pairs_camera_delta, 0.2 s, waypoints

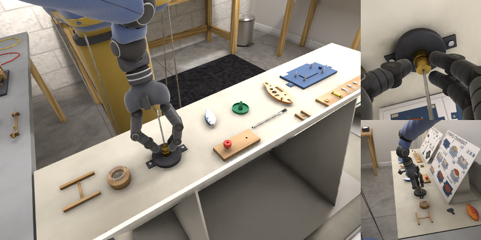R -48 65 587, 25 88 40, 96 -27 -2, 23, tips 0 -24 176, 15 21 178, -15 22 178. Base. Camera 484, -10 -74 -66

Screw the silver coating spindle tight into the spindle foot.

position x=+0 y=+1 z=-2 rotation rx=-1.3 ry=-11.1 rz=-9.9 grip=+2 thumb thumb_x=+0 thumb_y=-1 thumb_z=+0 index index_x=+0 index_y=+2 index_z=+0 middle middle_x=+0 middle_y=+1 middle_z=+0 | base forward=+0 left=+0 turn_left=+0.0
